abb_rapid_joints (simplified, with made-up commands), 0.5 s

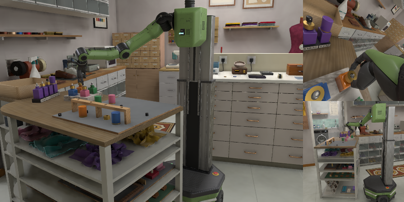R joints 33 44 51 -103 102, 415 -634 978, 0 0 -100, -69 -72 0, 9, tips 5 30 124, 25 63 126, 6 45 70, -10 42 61. Torso joints 825. Base. Camera 1714 593 1260, -86 -46 -24, -47 89 -2
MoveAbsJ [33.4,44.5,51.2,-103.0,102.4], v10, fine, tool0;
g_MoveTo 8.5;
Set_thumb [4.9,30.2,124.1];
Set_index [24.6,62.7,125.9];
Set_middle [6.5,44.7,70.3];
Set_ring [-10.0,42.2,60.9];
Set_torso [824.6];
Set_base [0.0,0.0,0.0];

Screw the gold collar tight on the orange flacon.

MoveAbsJ [33.5,44.4,51.0,-103.0,102.4], v10, fine, tool0;
g_MoveTo 0.0;
Set_thumb [17.1,34.1,121.2];
Set_index [16.1,59.5,123.8];
Set_middle [6.4,44.6,69.9];
Set_ring [-9.9,42.2,60.2];
